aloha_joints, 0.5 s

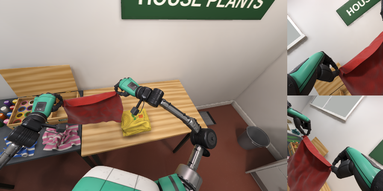R joints 100 55 -57 112 79 -53 24, 534 -76 458, 46 38 -80, 62 52 59, 0, tips 16 40 122, 17 54 123, 7 45 63, -10 43 56, -22 41 51. L joints 82 65 -40 126 51 -67 45, 538 195 439, 63 -13 -76, -75 15 -65, 0, tips 16 -41 123, 17 -55 124, 7 -45 63, -11 -43 56, -22 -42 51. Torso joints 234. Base. Camera 85 -37 971, 60 -24 -76, -26 -96 10
[1.437, 1.128, -0.693, 2.191, 0.898, -1.171, 0.791, 0.00, 0.016, -0.041, 0.123, 0.017, -0.055, 0.124, 0.007, -0.045, 0.063, -0.011, -0.043, 0.056, -0.022, -0.042, 0.051, 1.742, 0.963, -0.988, 1.957, 1.380, -0.917, 0.410, 0.00, 0.016, 0.040, 0.122, 0.017, 0.054, 0.123, 0.007, 0.045, 0.063, -0.010, 0.043, 0.056, -0.022, 0.041, 0.051, 0.234, 0.000, 0.000, 0.000]

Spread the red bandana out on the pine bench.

[1.441, 1.121, -0.696, 2.190, 0.893, -1.178, 0.792, 0.00, 0.017, -0.050, 0.120, 0.018, -0.044, 0.120, 0.006, -0.045, 0.063, -0.011, -0.043, 0.055, -0.022, -0.042, 0.051, 1.739, 0.968, -0.986, 1.957, 1.385, -0.914, 0.406, 0.00, 0.016, 0.048, 0.119, 0.018, 0.046, 0.120, 0.007, 0.044, 0.063, -0.010, 0.043, 0.055, -0.021, 0.041, 0.052, 0.234, 0.002, -0.097, 0.000]
